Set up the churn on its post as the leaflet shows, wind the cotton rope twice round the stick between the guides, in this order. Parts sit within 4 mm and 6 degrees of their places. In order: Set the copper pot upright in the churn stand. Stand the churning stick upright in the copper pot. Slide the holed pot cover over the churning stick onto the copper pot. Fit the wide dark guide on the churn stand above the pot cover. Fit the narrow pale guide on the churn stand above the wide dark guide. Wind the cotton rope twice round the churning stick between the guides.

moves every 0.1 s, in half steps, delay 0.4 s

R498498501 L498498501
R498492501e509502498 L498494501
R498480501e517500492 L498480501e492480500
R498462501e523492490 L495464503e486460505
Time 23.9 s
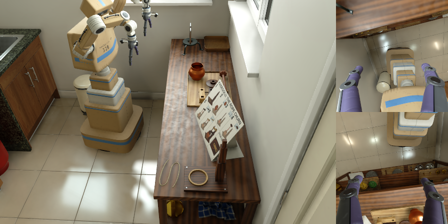C541 R435760694500600500525500597126t500426646i500574647e386684665 L457741765500600500475500403126t500575646i500426647e415678805

R498450501e523484491 L495450503e483450502
R498442501e516472500 L498440501e483448495
R498444501e509462506 L498444501e486450496
R497452503e502458507 L498450501e494454500
R497454503e500456506 L497454503e496456501
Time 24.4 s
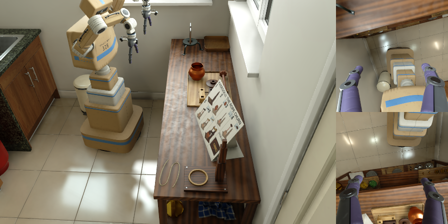C541 R435755694500600500525500597126t500426646i500574647e388683663 L457736765500600500475500403126t500575646i500426647e413674805

R498454501e501456504 L499454502e496454501
R498456501e503460503 L499458502e498456501
R499464502e506464500 L499464502e503456505
R498482501e506478500 L498480501e503470505
hold
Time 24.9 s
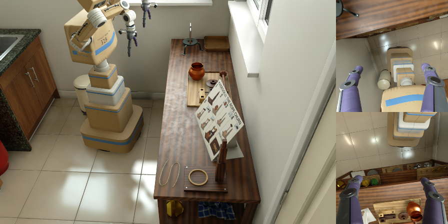C541 R435742694500600500525500597126t500426646i500574647e390673664 L457723765500600500475500403126t500575646i500426647e409660805

R498498499
hold
hold
hold
B503497503
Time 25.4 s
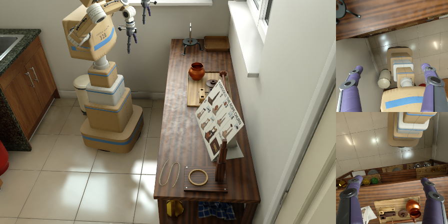C541 R435737694500600500525500597126t500426646i500574647e390666663 L457717765500600500475500403126t500575646i500426647e409651807

B509492511
B516484522
B524476532
B532470542
B539465549
B544460555
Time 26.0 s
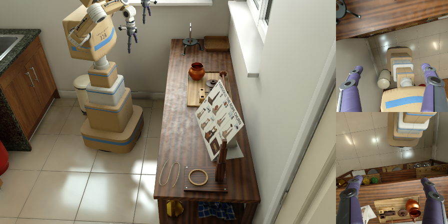C541 R436736694500600500524500597126t500426646i500574647e393666662 L458717765500600500476500403126t500575646i500426647e409652806

B547457559
B547458560
B547458560
R495496505 B545459557
B539463551
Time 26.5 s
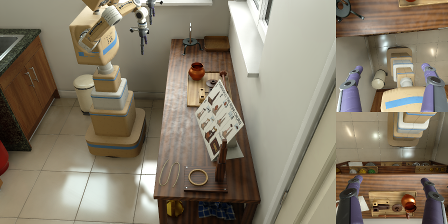C541 R459737687500600500509500600126t500426646i500574647e420666650 L469717761500600500491500400126t500575646i500426647e415652794

B534468544
B529473537
B522480527
B513488516
hold
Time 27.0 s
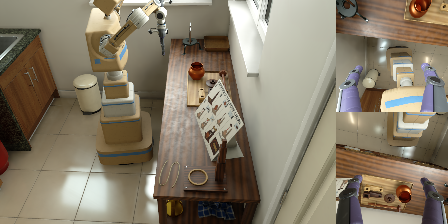C541 R489737684500600500489500599126t500426646i500574647e458666640 L485717759500600500511500401126t500575646i500426647e423651781

hold
hold
hold
hold
R521526516504496486500t500505500i500495500e506506500 L499500504493476502500t500495500i500505500
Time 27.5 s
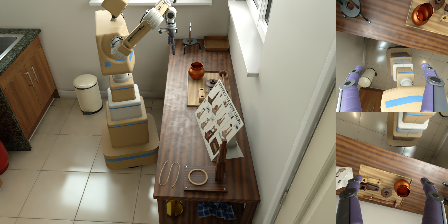C541 R502737685500600500481500598126t500426646i500574647e475665638 L491717759500600500519500402126t500575646i500426647e428651776

R541552533508494471500e519522497 L496500509484452504500
R551564544511492464500t500504500i500496500 L495502513481440503500t500495500i500505500
R552566547511492464500t500504500i500496500 L497502512482440506500t500496500i500504500
R552566545511492464500 L497500510482440506500t500499501i500503501
R552568545512492462500t500501501i500497501 L496500509482440506500t500490502i500518503
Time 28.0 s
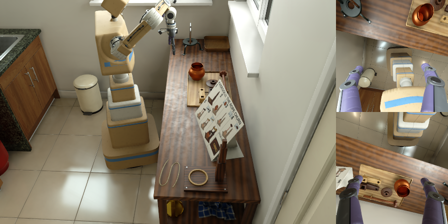C541 R503739686503600501480500598126t500427646i500572647e475666638 L491717759500600499525499403126t500573646i500427647e429652777

R552568545512490462500t500511502i500482503 L496502509481440503500t500498501i500505501
R551566542512492462500t500503501i500494501 L496504509482442506500t500488502i500519502
R551566542512492462500t500512501i500481501 L496502509482440506500t500504498i500492497
R553568543512492462500t500495498i500509497e527560530 L496502509482438506500
R555570543512490462500e527568532 L494502509480438505500
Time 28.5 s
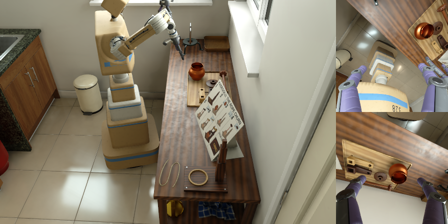C541 R518756698532594510473499596116t500433647i500565647e482675640 L491718761501598482571487431112t500566647i500437648e431654792

R550566538511492464500e523570529 L494502509480440505500i500494499
R531540525508494475500i500506499 L496502507482440506500
R510514509 L496502507482440506500
L494502509483440504500
L493504511483440504500
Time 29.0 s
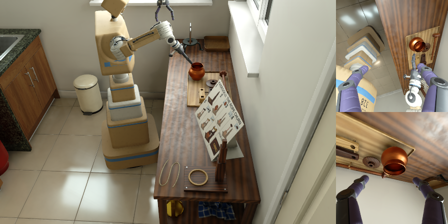C541 R533773709558579522466500594105t500437647i500559648e489689648 L490719764510594469596483479112t500566646i500437647e431661810

L495506513482440506500
L496506514482440506500
L497508520483440504500
L495512528483442504500
L494526554487456503500
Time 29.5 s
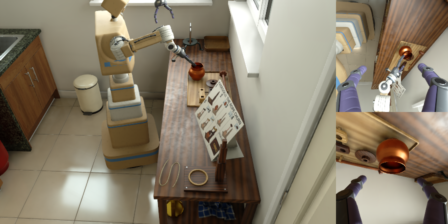C541 R537778712565571526463500593114t500435646i500565647e491695650 L490720766526589463593487533115t500566646i500434647e427669824

L493534573491472502500
L496526557
L496508522499496502500
hold
L498496493
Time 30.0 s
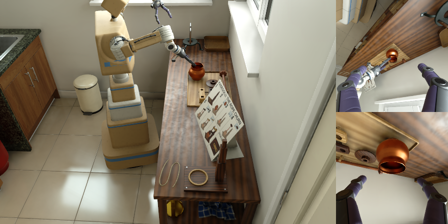C541 R537779712565571526463500593114t500435646i500565647e491695650 L490724774540585466566498575115t500566646i500434647e422677833

hold
hold
R496496499 L496496499
R496494499 L497494497
hold
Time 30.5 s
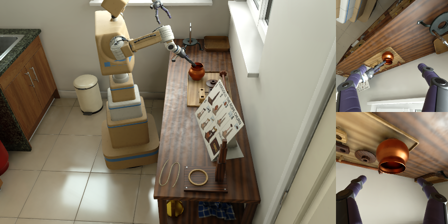C541 R537779712565571526463500593114t500435646i500565647e491695649 L490728781541585467562500578115t500566646i500434647e419680837

hold
R499498498
hold
R508516500
R526548505
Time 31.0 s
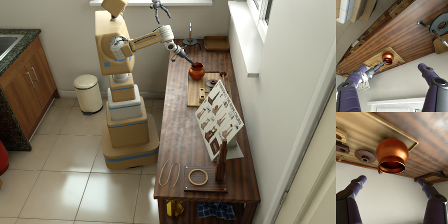C541 R537778712565571526463500593114t500435646i500565647e491695650 L489727782541585467562500578115t500566646i500434647e419680837

R539564510501500498500
R541558511
R536546511
R536542511e507554512
R529532509
R514514504
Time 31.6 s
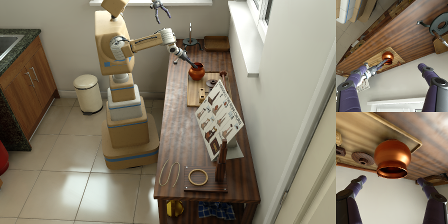C541 R542786714566571526463500593114t500435646i500565647e492702652 L489727782541585467562500578115t500566646i500434647e419680837

hold
hold
Rt500506500i500495500
hold
Ri500495500
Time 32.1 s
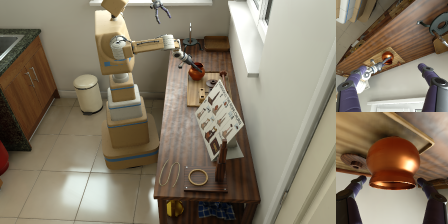C541 R550796717566571526463500593114t500435646i500565647e493712655 L489727782541585467562500578115t500566646i500434647e419680838

Rt500502500i500495500
Ri500495500
Rt500502500i500495500
Rt500503500i500495500
Rt500503500i500495500
Rt500503500i500495500
Rt500503500i500499500
Rt500503500
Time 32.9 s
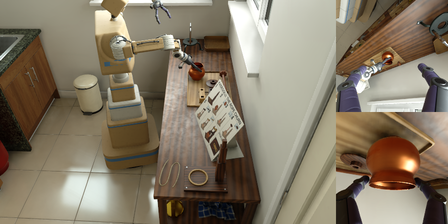C541 R550796717566571526463500593098t500442646i500556647e493712654 L489727782541585467562500578115t500566646i500434647e419680838

Rt500504500
Rt500499500i500498500
Rt500506500i500487500
Rt500517500i500470498
Rt500528497i500456492
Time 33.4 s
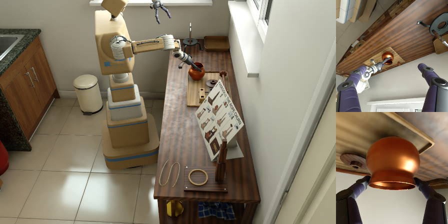C541 R550796717566571526463500593089t500447646i500553646e493712654 L489727782541585467562500578115t500566646i500434647e419680838

Rt500528497i500456492
Rt500530496i500455490
hold
hold
Ri500454490
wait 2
R497496495
hold
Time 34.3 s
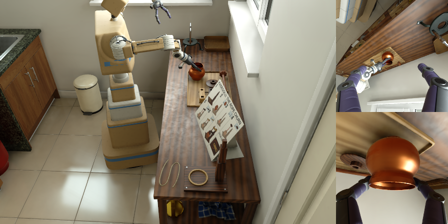C541 R550796717566571526463500593083t500450646i500550647e493712654 L489727782541585467562500578115t500566646i500434647e419680838

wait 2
R499468498
R499436498
R499406498500494500500
R497398497500486500500
R499388498500480500500e489430462
R501384496502476501500e486430459
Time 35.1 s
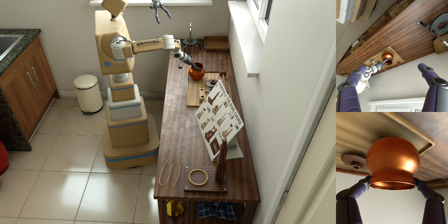C541 R550795716566571526463500593083t500450646i500550647e493711654 L489727782541585467562500578115t500566646i500434647e419680838

R501380496500474500500e482434458
R499380496500474500500e480440460
R499382496500474500500e478448465
R501384496502474501500e477452471
R501384498502474499500e477456477
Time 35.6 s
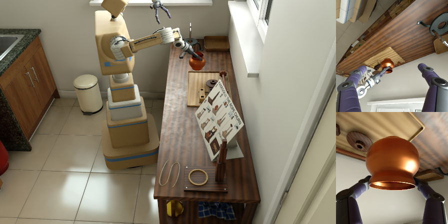C541 R550770717562571534452500588083t500450646i500550647e491695645 L489727782541585467562500578115t500566646i500434647e419680837

R501380498501474498500
R499382496500474500500
R499386496500476500500
R499386498500476500500
R499394498500478500500
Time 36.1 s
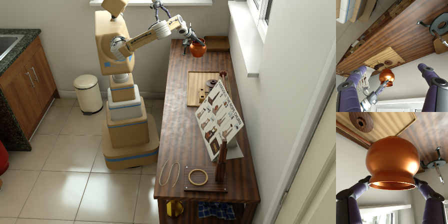C541 R550742717553571547433500575083t500450646i500550647e486681636 L489727782541585467562500578115t500566646i500434647e419680837

R499430498500486500500
R497468497501494498500
hold
hold
hold
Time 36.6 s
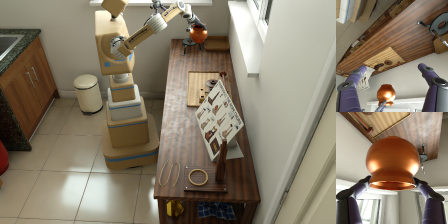C541 R550714716541571557419500558083t500450646i500550647e480672637 L489727782541585467562500578115t500566646i500434647e419680837

hold
R497498497
hold
hold
hold
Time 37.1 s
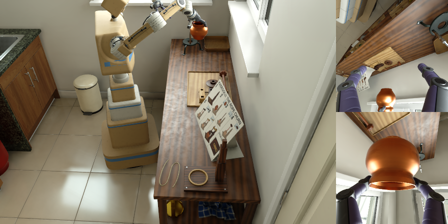C541 R550710716540571559417501556083t500450646i500550647e479671638 L489727782541585467562500578115t500566646i500434647e419680837

hold
R497496497 B501496499
B501490496
B501483493
B501477490
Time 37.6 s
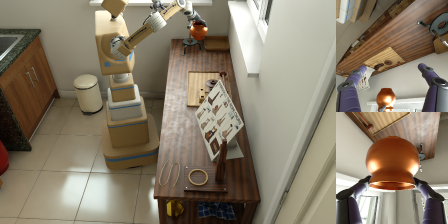C541 R550710716540571559417501556083t500450646i500550647e479671638 L489727782541585467562500578115t500566646i500434647e419680837

R498496493 B501470487
B501463484
B502457481
B502451478
B502444476
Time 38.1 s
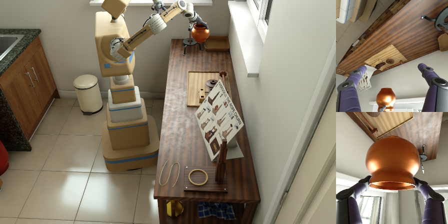C541 R552710706541571558418501558083t500450646i500550647e479671630 L493727772540585466564500577115t500566646i500434647e423680831

B501439474
B502436472
B502431469
B502429468
B502427468
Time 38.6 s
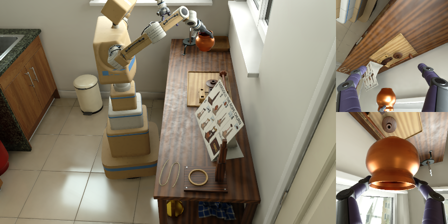C541 R557711671545571554423501564083t500450646i500550647e479671603 L503727742538585463569500572115t500566646i500434647e436680807

B502425468
R494496498 B501424467
B501423466
B502423466
B502422466
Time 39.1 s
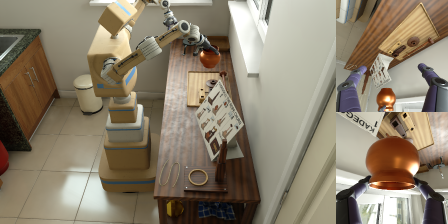C541 R559710619551570549430501572083t500450646i500550647e474671561 L513727695533585459577500564115t500566646i500434647e453680768

B502423467
B502428468
B502431470
R497494505500500500500 B501433471
B501436472
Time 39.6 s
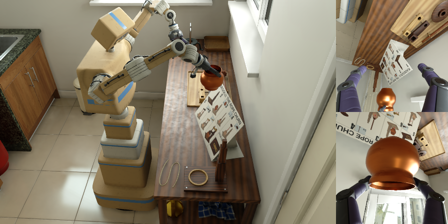C541 R554711562557571543439501580083t500450646i500550647e463671514 L518727643528585456584500554115t500566646i500434647e467680723

B502442474
B502445476
B502453480
B501457482
B501464484
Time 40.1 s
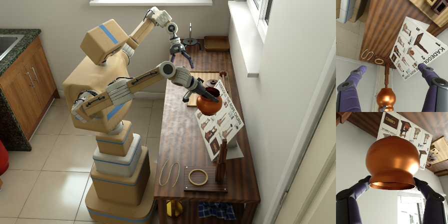C541 R544710513561570537448500586083t500450646i500550647e449671475 L516727598524585453589500545115t500566646i500434647e475680682

B501470487
B501477490
B501485493
B501492496
hold
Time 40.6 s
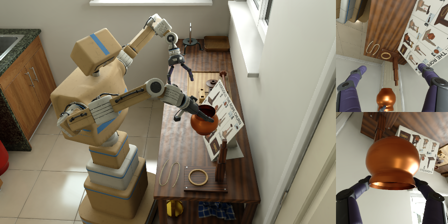C541 R535710482563570533454500589083t500450646i500550647e437671449 L513727568520585452592500539115t500566646i500434647e478680653

hold
hold
hold
hold
R496542501
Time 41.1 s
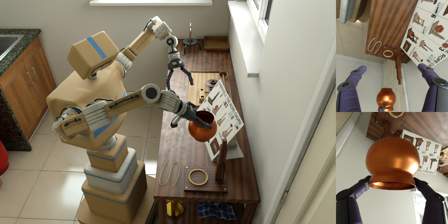C541 R533711475564571531455500590083t500450646i500550647e433671441 L513727561519585451593500538115t500566646i500434647e479680645

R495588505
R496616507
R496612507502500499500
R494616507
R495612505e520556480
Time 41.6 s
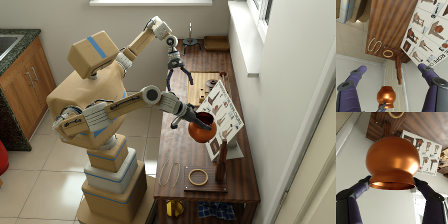C541 R533716475563571531456500590083t500450646i500550647e433672440 L513727561520585451593500537115t500566646i500434647e479680645

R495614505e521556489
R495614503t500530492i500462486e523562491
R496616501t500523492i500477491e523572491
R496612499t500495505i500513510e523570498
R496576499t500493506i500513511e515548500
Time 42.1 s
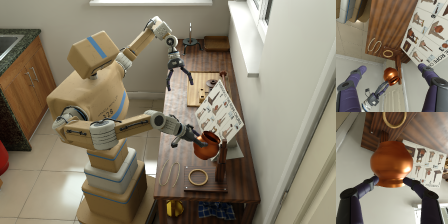C541 R533746477564570532456500590031t500472644i500519642e437687432 L513727561520585451593500538115t500566646i500434647e479680645

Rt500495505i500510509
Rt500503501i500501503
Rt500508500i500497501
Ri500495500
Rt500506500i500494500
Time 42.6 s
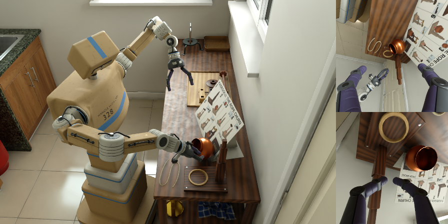C541 R533771477564570532456500590013t500481645i500511645e442701430 L513727561519585451593500538115t500566646i500434647e479680645

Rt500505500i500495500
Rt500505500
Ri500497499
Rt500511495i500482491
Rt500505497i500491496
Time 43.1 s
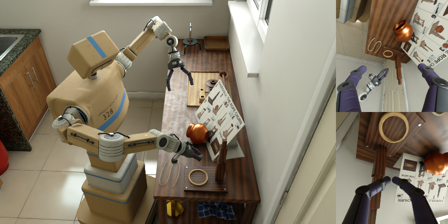C541 R533771477564570532456500590000t500490646i500507647e442701430 L513727561519585451593500538115t500566646i500434647e479680645

Rt500503498i500494497
Rt500502499
R492494498t500502499i500496498 L498504499500498500500t500499500
R466474489499502504500t500488503i500511503 L499538502499488498500
R438450478497504505500t500466505i500540504 L502578507497476497500
R422436474496504507500t500453502i500553502 L502598509497470497500
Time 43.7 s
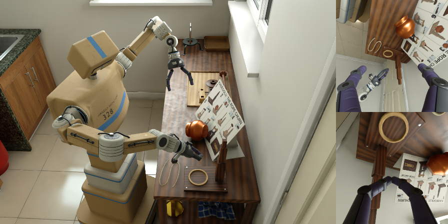C541 R533771477564570532456500590000t500492646i500505647e442701430 L513727561519585451593500538115t500566646i500434647e479680645

R420434473496504509500t500457497i500549497 L504600509497470497500
R421434471497504512500t500473495 L506602510495468495500e518538501
R421436471497504512500i500513496 L506602510495468495500
R421436471497504510500e437450480 L504602509495468495500
R419436471496502509500e438456484 L504602507497470497500
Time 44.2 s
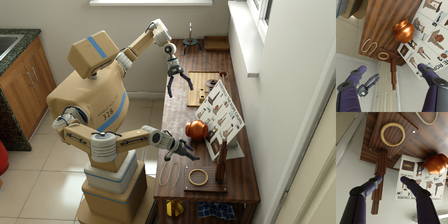C541 R523763474563572529458500591060t500460651i500537652e435695424 L514741562527584453587500550114t500565646i500434647e481686647

R419434471495504511500e437458488 L506602510497470495500
R419434471495504511500 L506604510497468495500
R420434473495504511500t500501500 L506602510495468495500
R420436473497504512500 L506594508495470495500
R418434473497504512500 L502562507497480497500
